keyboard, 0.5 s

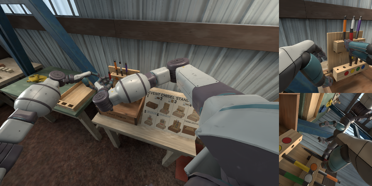R -218 406 561, 34 7 94, -94 4 34, 8, tips 22 44 153, 30 72 155, 6 73 155. L -336 475 601, 63 77 5, -37 36 -86, 69, tips 21 -13 153, 30 -102 154, 6 -103 154. Base. Head -32 44. Camera 734, 0 69 72, 100 0 0

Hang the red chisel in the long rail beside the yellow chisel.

R> d5 f15 w17 i2 e1 j1 x8
